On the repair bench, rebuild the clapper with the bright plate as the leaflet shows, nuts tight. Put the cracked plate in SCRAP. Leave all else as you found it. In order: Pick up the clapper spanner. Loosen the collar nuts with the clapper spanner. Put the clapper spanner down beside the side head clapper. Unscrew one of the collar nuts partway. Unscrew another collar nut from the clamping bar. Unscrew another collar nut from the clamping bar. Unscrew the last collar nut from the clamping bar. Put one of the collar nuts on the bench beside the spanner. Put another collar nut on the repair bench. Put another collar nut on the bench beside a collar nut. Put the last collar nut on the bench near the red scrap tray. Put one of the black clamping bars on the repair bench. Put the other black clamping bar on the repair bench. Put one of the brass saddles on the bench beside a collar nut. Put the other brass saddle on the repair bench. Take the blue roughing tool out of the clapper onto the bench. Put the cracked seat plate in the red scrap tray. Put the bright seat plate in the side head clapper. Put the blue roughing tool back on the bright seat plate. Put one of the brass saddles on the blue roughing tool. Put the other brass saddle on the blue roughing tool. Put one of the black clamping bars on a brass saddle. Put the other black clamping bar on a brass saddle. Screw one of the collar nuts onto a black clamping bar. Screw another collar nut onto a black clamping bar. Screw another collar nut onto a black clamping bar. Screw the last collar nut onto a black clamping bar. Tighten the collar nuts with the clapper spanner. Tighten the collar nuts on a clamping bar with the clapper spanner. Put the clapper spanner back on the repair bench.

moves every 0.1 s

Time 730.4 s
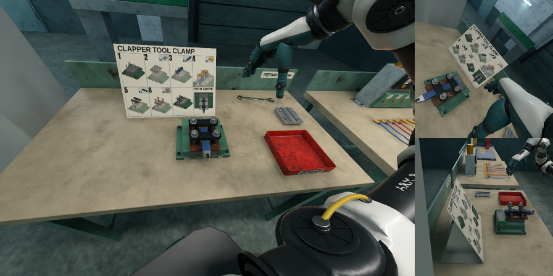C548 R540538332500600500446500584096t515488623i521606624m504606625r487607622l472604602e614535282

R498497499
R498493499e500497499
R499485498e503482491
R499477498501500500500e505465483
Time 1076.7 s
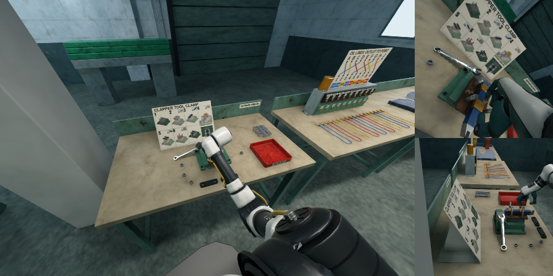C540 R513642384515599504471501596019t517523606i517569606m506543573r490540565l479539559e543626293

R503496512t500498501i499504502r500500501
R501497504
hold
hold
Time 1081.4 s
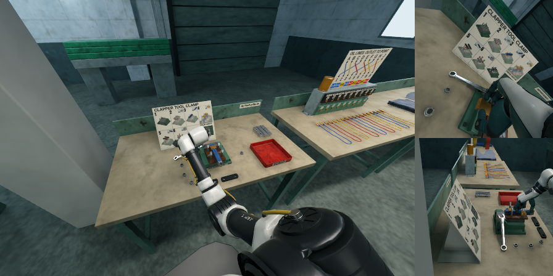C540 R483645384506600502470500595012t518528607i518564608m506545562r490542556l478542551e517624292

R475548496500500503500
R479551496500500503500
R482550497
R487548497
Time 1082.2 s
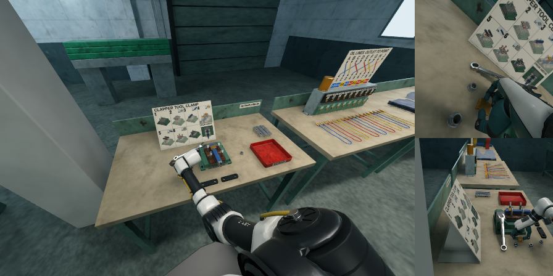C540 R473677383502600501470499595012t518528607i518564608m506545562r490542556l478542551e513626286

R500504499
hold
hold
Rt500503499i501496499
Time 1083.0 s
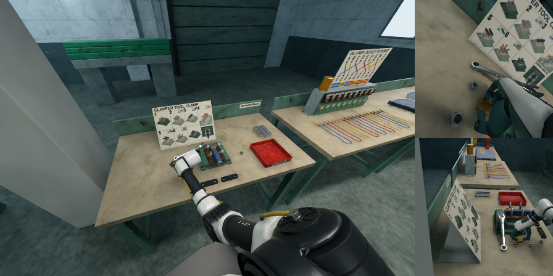C540 R473678383502600502470499595017t517525607i517568607m506545563r490542556l478542551e513626287

Rt499494500m500499506r500497503l500500503
Rr500499506l500499504
Ri500501500m500500506r500500504
R500495499m500500505r500500503l501498504
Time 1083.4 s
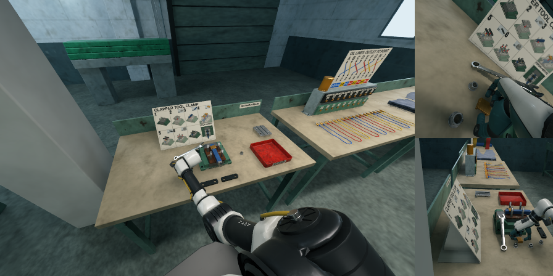C540 R473678383502600502470499595024t517520607i517574607m506544570r490540562l478541555e513626286

R500490499m500499505r500500502
R500479499r500500502l501499503
R502467500r500500502l500500502
R504456501r500500502
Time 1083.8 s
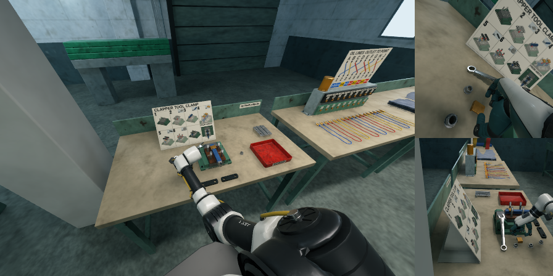C540 R474669383502600502470499595023t517520607i517574607m506543574r490540564l479539559e513626286

R508448503500500499500r500500502l500500501
R510444505500500498500
R513442507500500498500
R518450509500500497500
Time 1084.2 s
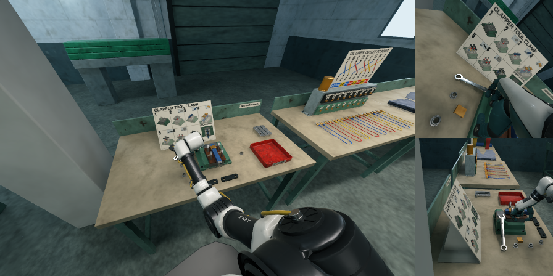C540 R478648386504600502470499595023t517520607i517574607m506543574r490540566l478539560e513624291

R527460514501500497500
R537475518501500495500
R544486523501500495500
R548497524501500494500
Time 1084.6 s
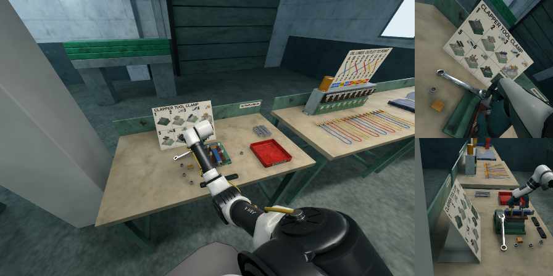C540 R493640394510599503470500595023t517520607i517574607m506543574r490540566l479539560e521621299

R548501525502500494500
R541502520502500495500
R530501515501500496500
R518500508
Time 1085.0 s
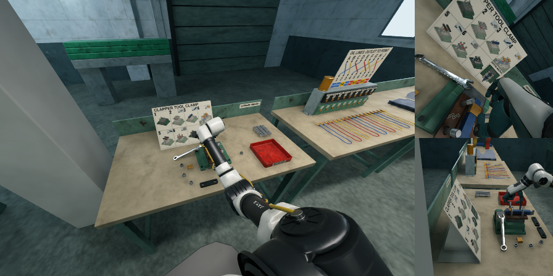C540 R508641402516599505470500595023t517520607i517574607m506543574r490540566l479539560e531618304

R507498503501500499500
hold
hold
hold
hold
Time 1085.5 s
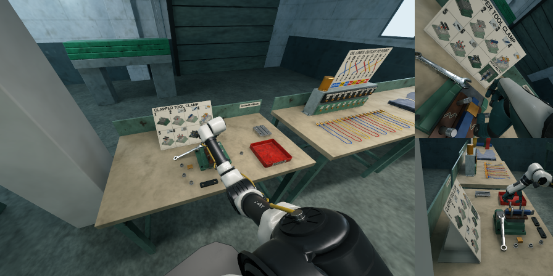C540 R509641402516598505470500595023t517520607i517574607m506543574r490540566l479539560e533618305

R500503499
R501509498
R501518498
R501523498500501500500
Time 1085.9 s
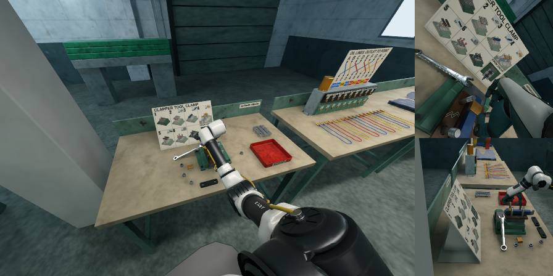C540 R509646402516598505470500595023t517520607i517574607m506543574r490540566l479539560e533619304

R500522499
R500517499
R500510499
R500506498
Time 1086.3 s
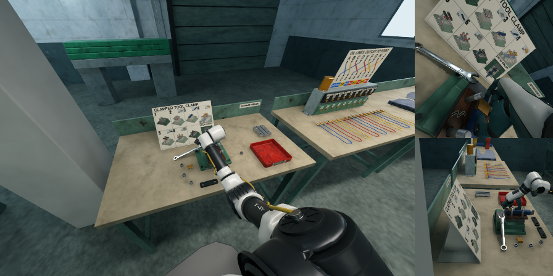C540 R509653402516599505470500596023t517520607i517574607m506543574r490540566l479539560e533620302

hold
hold
hold
Rt500505500i500496501
hold
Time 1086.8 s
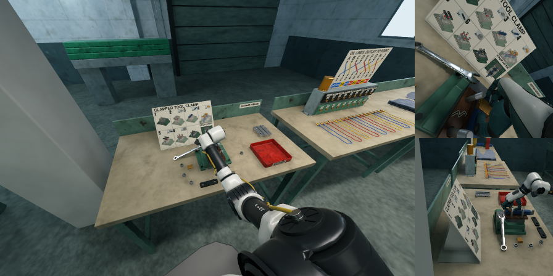C540 R509653402516599505470500596020t517522607i517572608m506543574r490540566l479539560e533620302

Ri501495500
Rt501503500i501495500
Ri501495500
Ri500495500
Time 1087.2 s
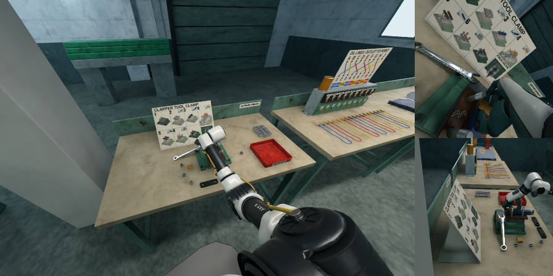C540 R509653402516599505470500596013t517526607i518566608m506543574r490540566l479539560e533620302

Rt500502500i500495500
Rt500503500i499500500
Rt500501499i501499499
Rt500502498i501497498m500500498r500500498l500500498
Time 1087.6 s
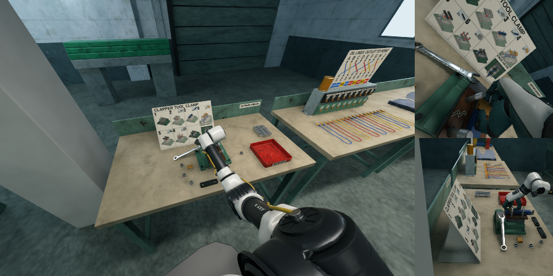C540 R509653402516599505470500596012t517527607i518565608m506543574r490540566l478539560e533620302

Ri501496498m500500497r500500497
R500497499t500503499i500495499m500500497r500500497l501500497
R499495499t500504499i500494498m500500497r500500497
R499490499m500500497r500500497l501501498
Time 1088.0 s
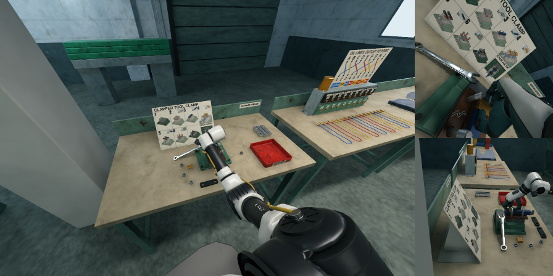C540 R509653402516599505470500596011t518528607i518564608m506543570r490540562l479539556e533620302

R499484498t500506498i501492497m500500497r500500497l500500498
R500477498
R499472498500499500500m500500497r500501497l500501498
R495471493500497500500
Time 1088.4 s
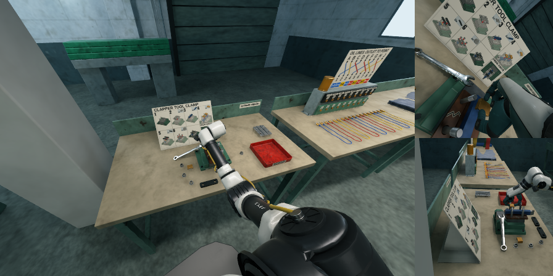C540 R509645402516598505470500595011t518527607i518564608m506543566r490541559l479540554e533619304

R488474485499494501500t500507497m500500497r500501498l500501498
R479478474498490503500
R473481467497486504500m500501498r500501498l500501498
R470485462497484505500
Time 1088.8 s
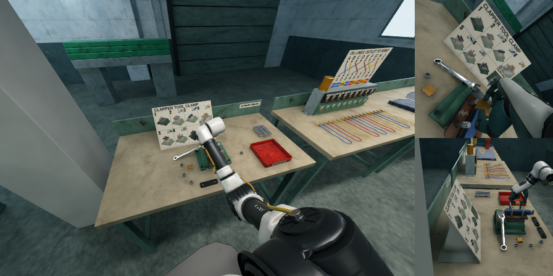C540 R501637392512599505456501590011t518528607i518564608m506544564r490542557l478541552e532621302

R468491461497483505500
R470506463497484504500m500501499r499501499
R472522466497485504500
R476538470497487503500
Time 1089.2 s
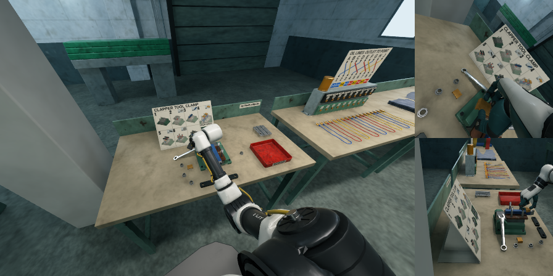C540 R490641379506600504438501579012t518528607i517564608m506545562r490542556l478542551e531626294

R480545475498489503500
R483550479498491503500
R486552482499493503500
R489551485499494502500
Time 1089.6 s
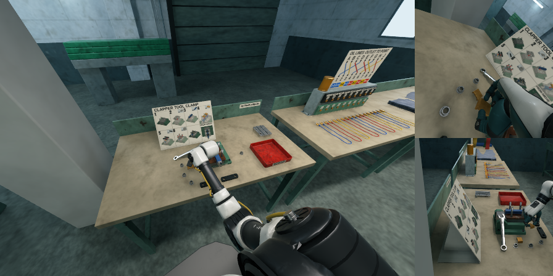C540 R484659372502600502430500572012t518528607i517564608m506545562r490542556l478542551e530631284

R492546489500496501500
R495536494500498501500
R498527496
R500516498
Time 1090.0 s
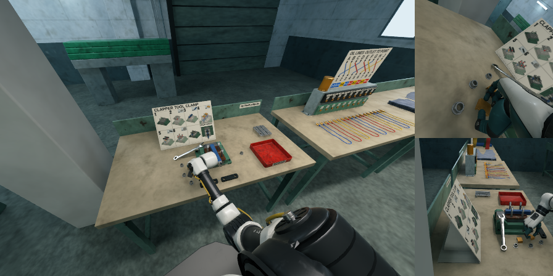C540 R482676369501600501427500569012t517528607i518564608m506545562r490542556l478542551e530632280

R500508499
hold
hold
hold
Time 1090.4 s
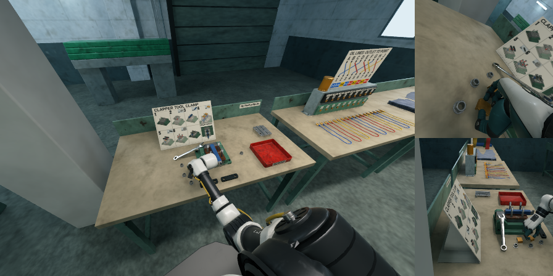C540 R482677369501600501427500569012t517528607i517564609m506545562r490542556l478542551e530632280

R499500499t500503498i501496498
Rt500499500i500499500
Rt500498500i500502500
Rt499495501i499504500
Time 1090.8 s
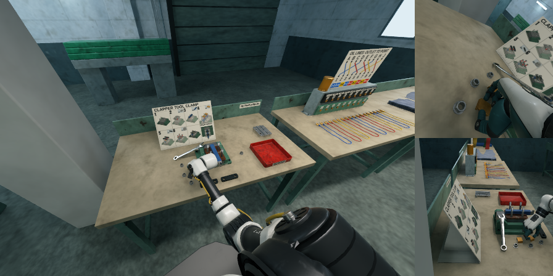C540 R481677369501600501427500569014t517526607i517565608m506545562r490542556l478542551e529632280

Rt499491500i499511499m500499503r500499502l500499501
Rt499494500i499509499m500499506r500498506l500500503
R500498499i500505499r500499505l500499503
Rt500500499m500500506l501497504
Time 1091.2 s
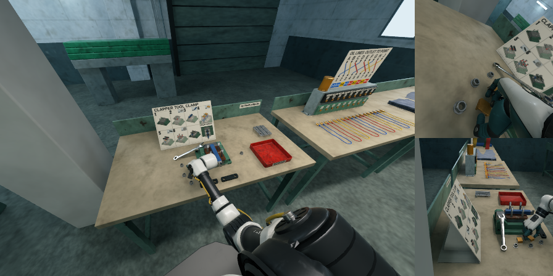C540 R482678369501600501427500569025t516519607i517574607m506544568r490541561l478541554e530632280

R500494499t500501499i500499500m500500506r500500502l501498504
R500487499r500500502l501499504
R500481499m500500503r500500502
R499479499r500500502
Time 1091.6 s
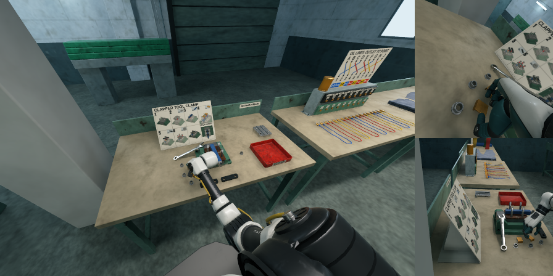C540 R482673369501600501427500569023t516520606i517573607m506544574r490541563l479539558e530632280

R499483499r500500502l500500501
Rr500500502l500500501
hold
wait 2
Rt501498504i500504506m500500504
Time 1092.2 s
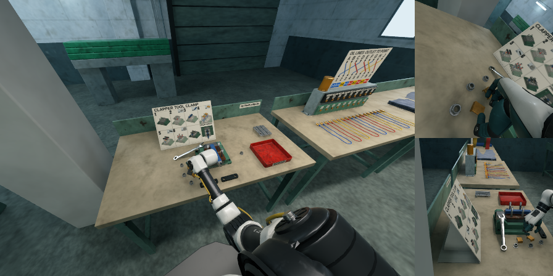C540 R482670369501600501427500569023t516520606i517573607m506544574r490541566l478539560e530632280

Rt502490513i501514515m499503522
Rt500479517i503524516m498524542
Rt499472512i504523509m500549543
Rt499478504i506516502m501557526
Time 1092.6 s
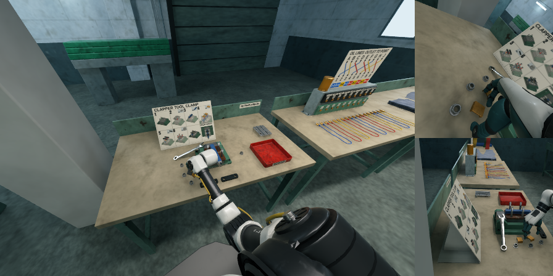C540 R482670369501600501427500569068t517500624i519598625m504566617r490541566l478539560e530632281

Rt498489499m502536507
Rt499496499i503503500m501518501
Rm500506500
hold
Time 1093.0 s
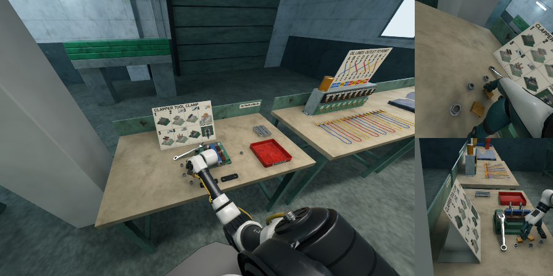C540 R482670369501600501427500569096t515488623i523605625m506605626r490541566l478539560e530632280

hold
R502488500500503500500t499509502i500491501m500491500
R504477500500508500500t499512501i500488500m500488500
R508462502501514500500t500513501m500488500
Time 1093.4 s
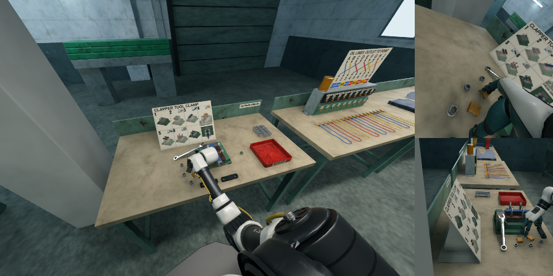C540 R483665369501600501432500574081t515498625i523592627m506596625r490541566l478539560e530632280

R510453502500519500500t500511500m500488500
R513446504500524500500t500511500i500492499m500488500
R515446504500527500500t500512500i500487500m500488500
R516449505500529500500t500511500i500487500m500488500
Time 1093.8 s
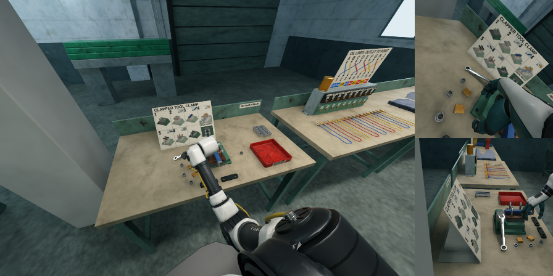C540 R488645371500600501460499592055t515512625i523581625m506581625r490541566l478539560e527631282

R516454505500530500500t500510500i500489500m500495500
R517461505500531499500t500503500i500495500m500495500
R517468505500531499500t500502500i500497500m500496500
R517479505499530499500t500499500i501500500m500499500
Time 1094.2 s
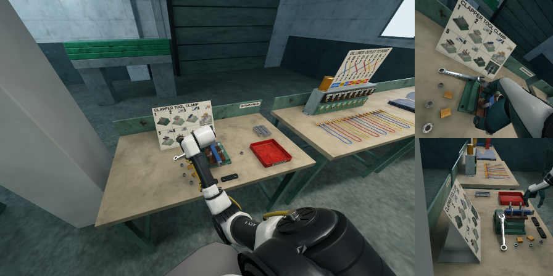C540 R495631373501600501500499600042t515517625i523574625m506574625r490541566l478539560e520628287

R516488505500530500500t500508499i500496500m500497499r500500499l500500499
R517495505500530500500t500503500i500499500m500499500r500499501l501500500
R517500505500530500500t500508499i500497500m500495499r500499500l501500499
R518505505500531499500t500499500i500501500m501500500r500500501l500500501
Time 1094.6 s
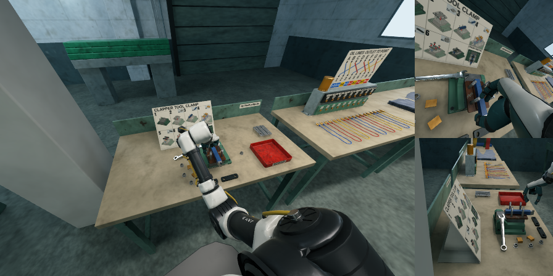C540 R502630376500600500540500592033t515524624i524572625m506571625r490540566l479539559e517625290

R518509505500531499500t500498500m500501500
R517512505500530500500
R517513504500529500500
R517512504500529500500
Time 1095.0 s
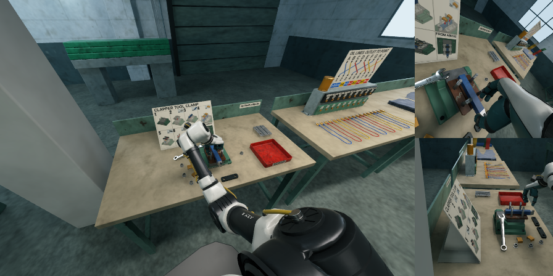C540 R509636378500600500573500568037t515521624i524573625m506573625r490540566l478539560e517623294

R517510504501530500500
R517508504501529500500
R515509504502526500500
R511516502501519500500
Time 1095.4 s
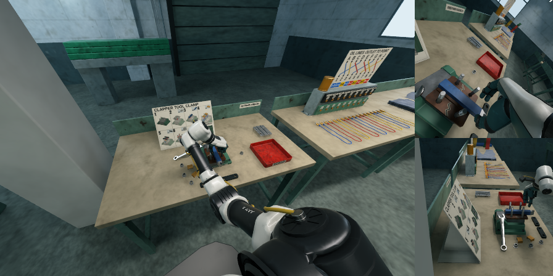C540 R515640380500600502593500537037t515521624i524573625m506573625r490540566l478539560e518620299

R507523501499512500500
R503526499498506500500
R500524499
R499519498
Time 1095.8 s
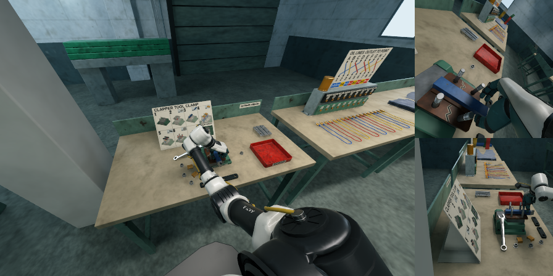C540 R517651381500600500596500529037t515521624i524573625m506573625r490540566l478539560e518620300

R499512498
hold
hold
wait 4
R500497499
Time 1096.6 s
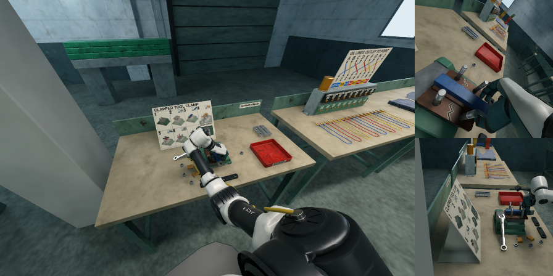C540 R517653381500600500596500529037t515521624i524573625m506573625r490540566l478539560e519620299

hold
hold
hold
Rt500505500i500495500m500496500
hold
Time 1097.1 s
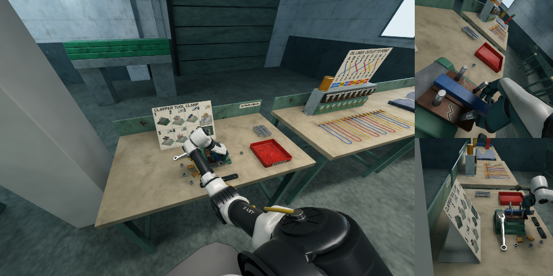C540 R517653381500600500596500529036t515521624i524572625m506572625r490540566l478539560e519620299

Rt500505500i500495500m500496500
Rt500504500i500495500m500496500
Rt500504500i500495500m500496500
Rt500504500i500498500m500496500
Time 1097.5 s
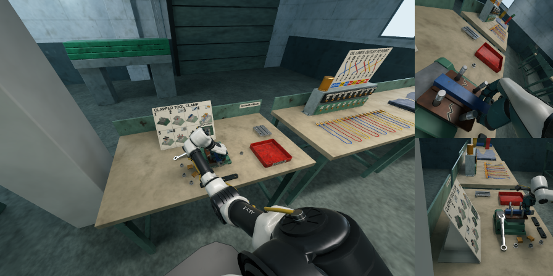C540 R517653381500600500596500529024t515528624i524566626m506567625r490540566l478539560e519620299

Rt500504500i500501500m500496500
Rt500503499i500497499m500499499l501500499
Rt501510497i499493498m500496498r500500497l501500497
Rt501515495i499490497m500493497
Rt501515495r500500497l501500497
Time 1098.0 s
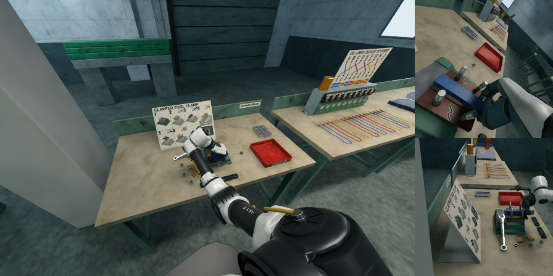C540 R517653381500600500596500529021t515530624i524565625m506566625r490540564l479539558e519620299

R500498496t501515495i499490497m500492497r500500497l501500497
R501498493
R503498489t501515496i498490498r500500497l500500498
R504498485r500500497l500500498
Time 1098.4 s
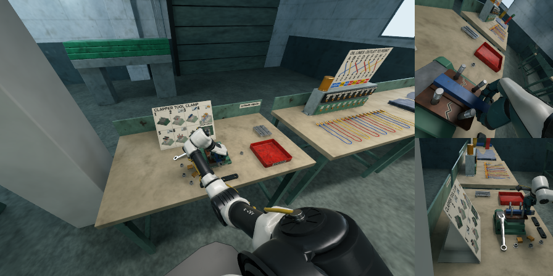C540 R517653379500600500596500529020t516530624i524565625m507565625r490540561l479539555e519622297

R505499482501500500500
R505499482i499491497r500501497l500501498
R504499485
R502499490
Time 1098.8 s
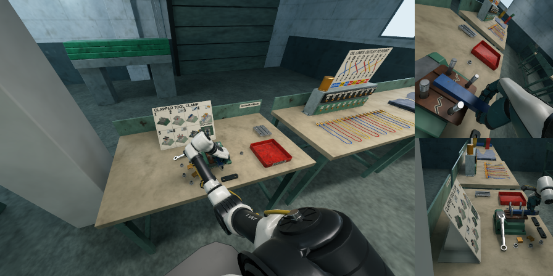C540 R519653373500600501596500529020t516529624i524564625m506565625r490541557l479540552e522625293

R500499495
R500499497m499494498r500501499l500501499
hold
hold
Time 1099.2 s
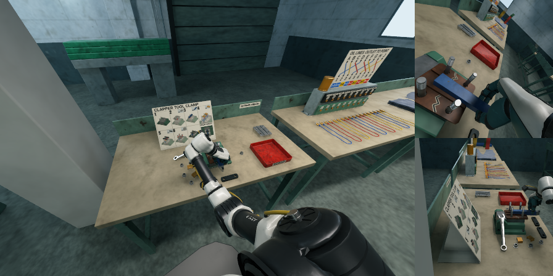C540 R519653372500600501596500529020t516530624i524564625m506565625r490542557l478541551e522626292

Rt500508498i499495499m500497499
Rt500499500i500499500m501500500r500499500l500499501
Rt500498500i500502500m500502500
Rt500496500i500504500m500504500
Rt499493500i500508500m500508500r500499502l501500502
Rm500505500r500499504l501499503
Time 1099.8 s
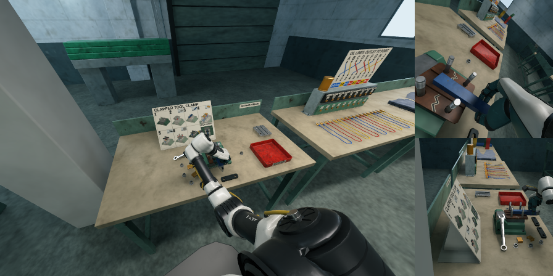C540 R519653372500600500596500529030t516525624i524569626m506570625r490540557l478540552e522626292

Ri500504500m500503500
Rr500501505
R499498502l500500503
R498498506r500501503l500500503
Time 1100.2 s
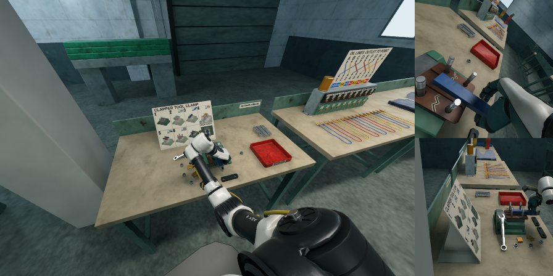C540 R519653373500600500596500529037t515521624i524573626m506573625r491541563l479539556e522626292

R496498513r500500502l500500503
R493499519r499500502
R493499520l500500502
R495500514r500500501
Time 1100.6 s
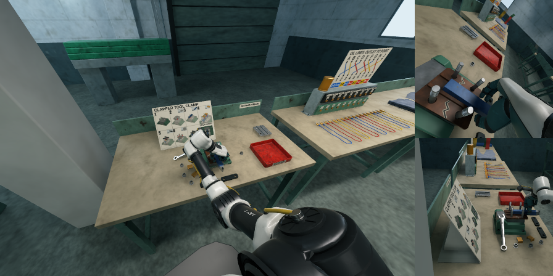C540 R517653379500600500596500529037t515521624i524573626m506573625r490541565l478539559e519622297

R497499507
R499499501
hold
Ri499499500
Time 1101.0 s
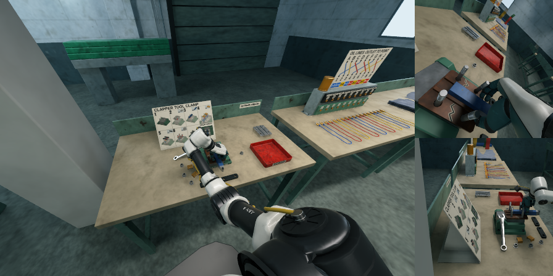C540 R517654381500600500596500529037t515521624i524573626m506573625r490541566l478539560e519620299

hold
hold
Rt500505500i500494500m500496500
hold
Ri500494500m500496500
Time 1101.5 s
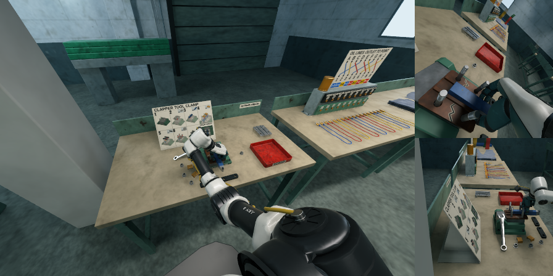C540 R517654381500600501596500529030t515524624i523568626m506570625r490541566l478539560e519620299

Rt500504500m500496500
Rt500504500i500499499m500496500
Rt500504500m500496500
Rt500499500m500496500
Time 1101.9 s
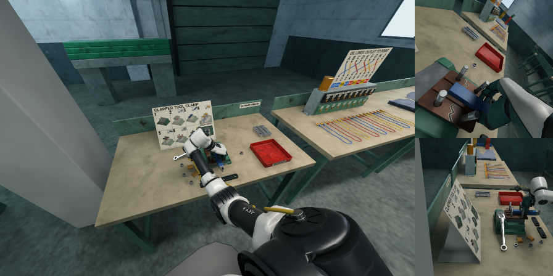C540 R517654381500600501596500529024t515528625i524568625m506565625r490541566l478539560e519620299

Rt500504499i500497500m500498500
Rt501516495i499492498m500493497r500500498l501500498
Rt503527490i498487496m499488494r500500497
R499497499t503529488i498487495m499486493l501500497
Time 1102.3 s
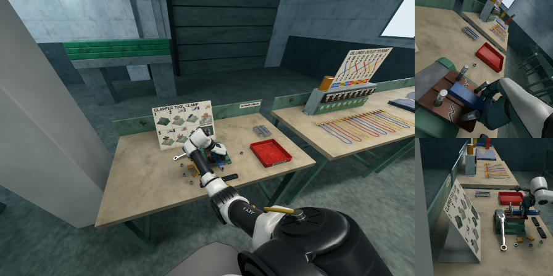C540 R516654381500600500596500529020t515530624i523565625m506564625r490541564l479539558e519620299

R500496499t503529489i499487496m499486494r500500497
R500492499t503528489i499487496r500500497l501500497
R500487498
R500479499r500500497l500500498
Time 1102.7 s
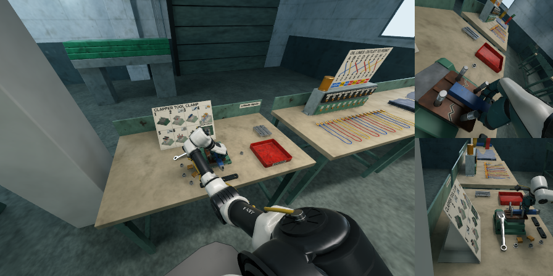C540 R516652381500600500596500529019t515530624i524565625m506565625r490540561l480539555e519620298

R500472499l500500498
R500467498502499500500
R500462497504496501500r499501498l500501498
R505465498506495501500
